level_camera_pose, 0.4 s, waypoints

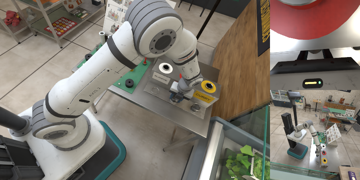R 294 654 351, 3 100 4, 89 -1 -45, 40. Base. Camera 687, 7 85 52, 100 -9 0
R573663338503600504589499455040 B500500500

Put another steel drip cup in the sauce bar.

R573663338503600504589499455056
